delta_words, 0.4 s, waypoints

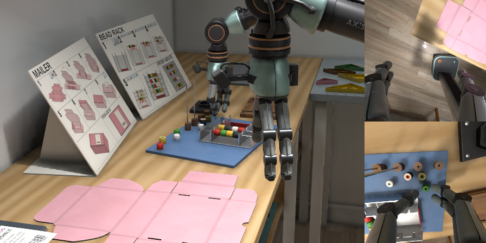R 95 545 1738, 0 100 0, 47 0 88, 24, tips 0 -21 146, 12 19 147, -12 20 147. L 121 337 857, 0 100 0, -8 0 100, 126, tips 0 75 145, 12 -74 147, -12 -74 147. Base. Camera 599, -1 32 95, 100 2 0

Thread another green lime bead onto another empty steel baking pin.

R left 1 down 27 near 2 ccw 1 close 16t500509500i500491500m500493500 L left 1 down 1 B500500500
